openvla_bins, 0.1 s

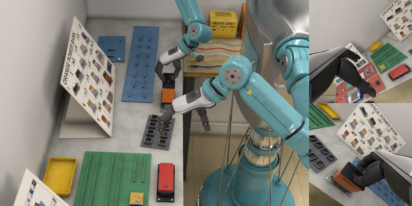R 54 -98 1672, -1 74 67, -100 -3 2, 21, tips 15 30 124, 24 65 126, 6 65 125. L 81 64 1147, -1 74 67, 100 -2 4, 96, tips 15 12 123, 21 -106 124, 4 -106 125. Base. Camera 1997, 1 -74 -67

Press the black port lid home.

128 126 126 128 128 128 81 128 128 128 128 128 128 128 128 128 128 128 128 128 128 128 255 128 128 128 128 128 128 128 128 128 128 128 128
